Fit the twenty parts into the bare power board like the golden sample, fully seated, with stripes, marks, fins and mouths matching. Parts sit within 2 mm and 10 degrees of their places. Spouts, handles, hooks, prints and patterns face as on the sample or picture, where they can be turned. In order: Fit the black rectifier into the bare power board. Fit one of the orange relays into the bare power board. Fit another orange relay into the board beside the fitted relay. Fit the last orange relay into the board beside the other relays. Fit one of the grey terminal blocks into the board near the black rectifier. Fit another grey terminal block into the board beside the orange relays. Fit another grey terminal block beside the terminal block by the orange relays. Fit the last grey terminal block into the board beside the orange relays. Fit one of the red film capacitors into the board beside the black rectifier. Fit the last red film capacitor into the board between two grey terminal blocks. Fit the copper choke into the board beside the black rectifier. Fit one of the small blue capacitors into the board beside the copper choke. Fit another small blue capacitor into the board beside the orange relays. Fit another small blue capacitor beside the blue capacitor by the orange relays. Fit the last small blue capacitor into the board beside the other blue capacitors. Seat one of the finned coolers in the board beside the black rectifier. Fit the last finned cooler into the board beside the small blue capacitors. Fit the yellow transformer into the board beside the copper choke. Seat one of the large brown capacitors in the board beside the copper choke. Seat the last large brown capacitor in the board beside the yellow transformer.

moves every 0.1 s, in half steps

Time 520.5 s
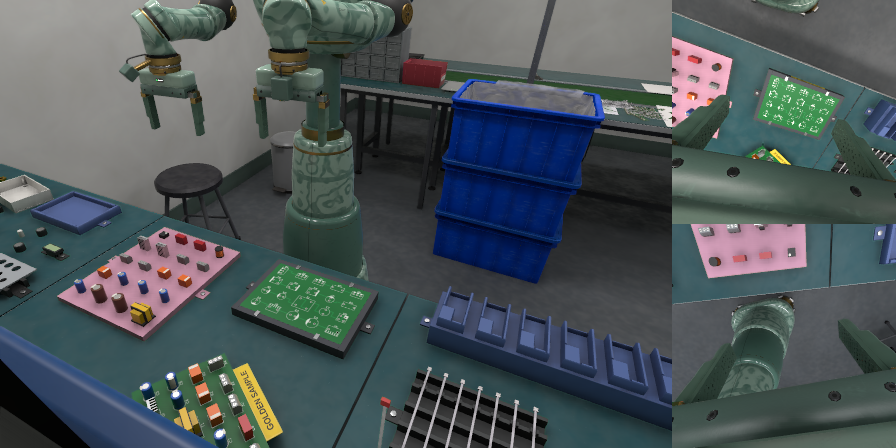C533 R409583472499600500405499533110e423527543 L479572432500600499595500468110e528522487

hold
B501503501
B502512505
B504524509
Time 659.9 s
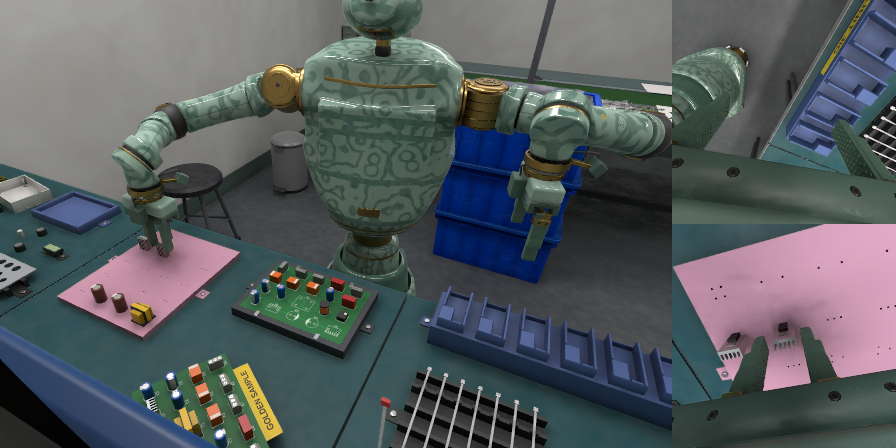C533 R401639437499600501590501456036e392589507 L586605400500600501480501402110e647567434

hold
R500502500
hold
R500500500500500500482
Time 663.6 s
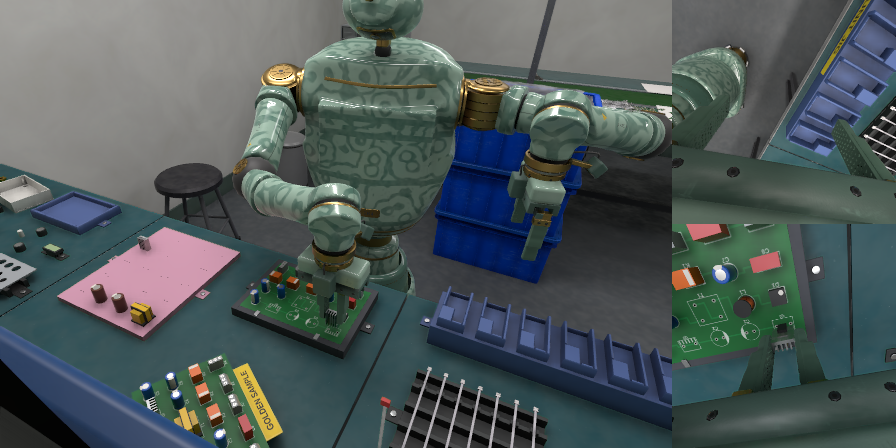C533 R499634378500600500589500455023e459594436 L586605400500600501480501402110e647567434

R500508500
R500516502
R502514502
R500512502
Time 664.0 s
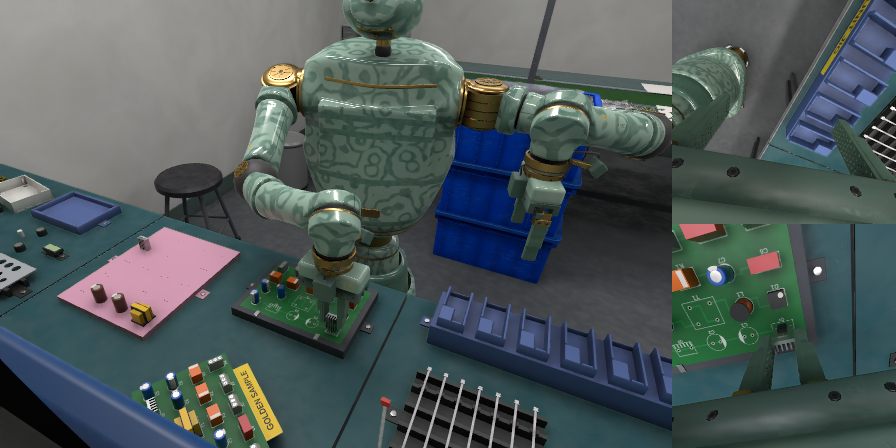C533 R499637378500600501589501455023e459596436 L586605400500600501480501402110e647567434

R500512500
R500512502
R500506502
hold
hold
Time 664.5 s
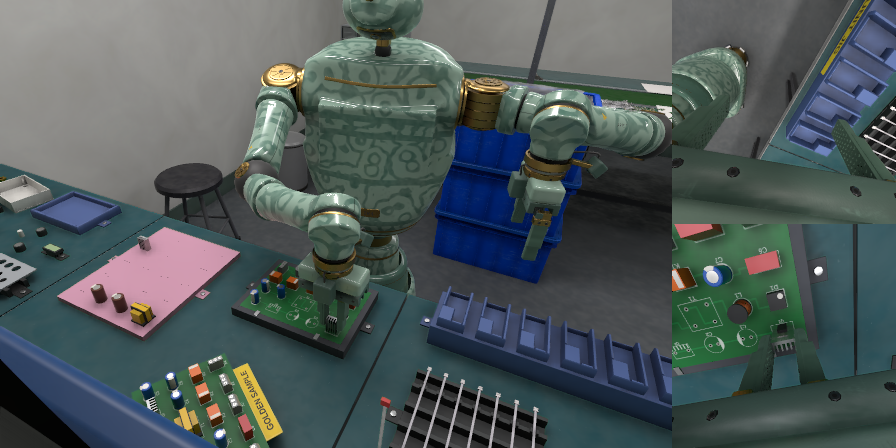C533 R499638378500600500589500455023e460597437 L586605400500600500480500402110e647567434

R500504502
R500502502500500500510
R500502502500500500507
hold
hold
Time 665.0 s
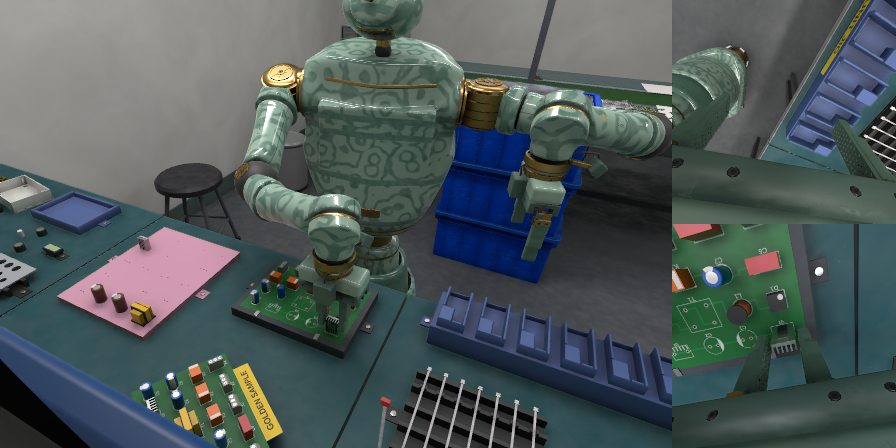C533 R499639378500600500589500455030e460597437 L586605400500600501480501402110e647567434

R500496500
R500484500
R500474500
R500474502
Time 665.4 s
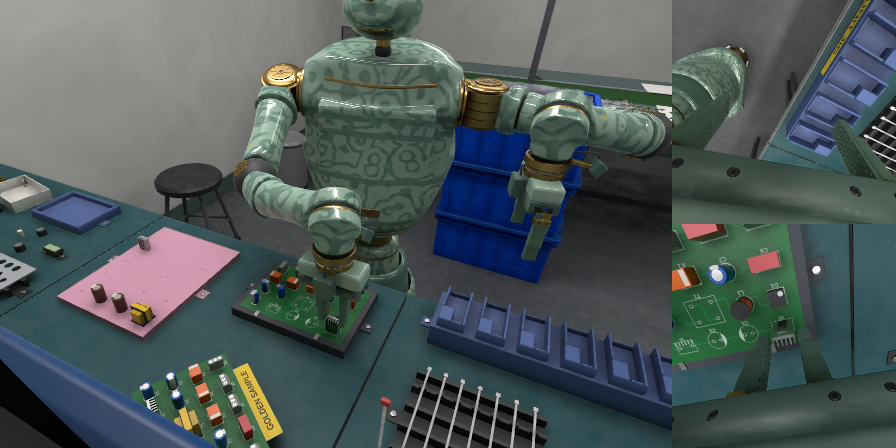C533 R499635378500600500589500455030e459595436 L586605400500600501480501402110e647567434

R500480502
hold
R500496500
hold
R500498502500500500477
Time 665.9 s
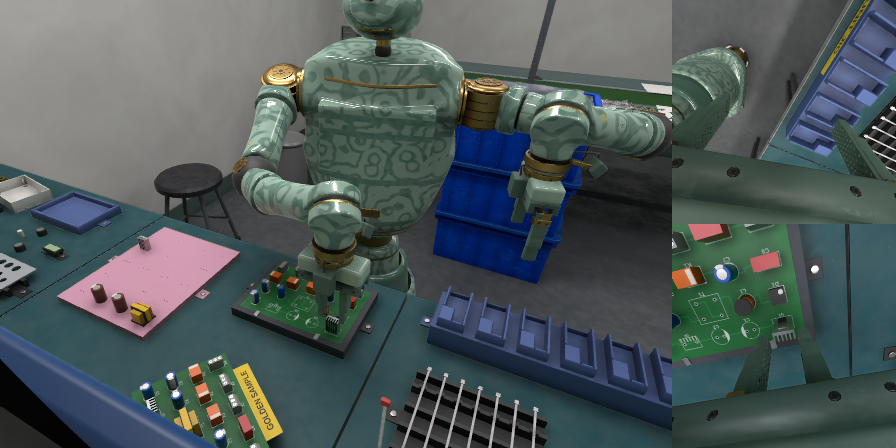C533 R499633378500600500589500455030e459594436 L586605400500600501480501402110e647567434

hold
R500500500
hold
R500504502
